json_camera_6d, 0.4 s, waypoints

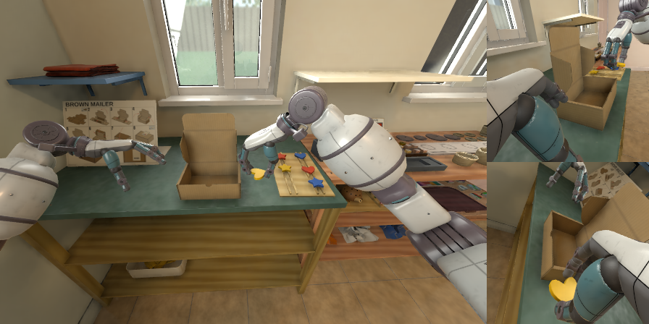R 49 29 561, 2 82 57, -92 -20 32, 42, tips 22 27 153, 30 89 154, 5 89 154. L -341 36 578, 53 78 33, -67 63 -41, 116, tips 21 10 153, 30 -126 155, 6 -126 154. Base. Head -3 33. Camera 444, 0 -84 -54
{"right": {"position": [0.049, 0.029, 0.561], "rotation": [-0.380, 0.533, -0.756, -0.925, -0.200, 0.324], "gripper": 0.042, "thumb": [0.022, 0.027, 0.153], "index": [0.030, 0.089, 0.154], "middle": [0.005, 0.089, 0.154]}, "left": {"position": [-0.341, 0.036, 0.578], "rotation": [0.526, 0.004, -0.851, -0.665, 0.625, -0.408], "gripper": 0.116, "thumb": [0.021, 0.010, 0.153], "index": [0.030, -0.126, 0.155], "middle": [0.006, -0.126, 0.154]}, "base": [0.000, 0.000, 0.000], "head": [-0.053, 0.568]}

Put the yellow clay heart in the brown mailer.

{"right": {"position": [-0.062, 0.030, 0.562], "rotation": [-0.384, 0.529, -0.756, -0.923, -0.202, 0.328], "gripper": 0.027, "thumb": [0.023, 0.040, 0.151], "index": [0.030, 0.080, 0.153], "middle": [0.006, 0.086, 0.153]}, "left": {"position": [-0.341, 0.037, 0.578], "rotation": [0.526, 0.004, -0.851, -0.665, 0.626, -0.408], "gripper": 0.116, "thumb": [0.021, 0.010, 0.152], "index": [0.030, -0.126, 0.155], "middle": [0.006, -0.127, 0.154]}, "base": [0.000, 0.000, 0.000], "head": [-0.052, 0.570]}
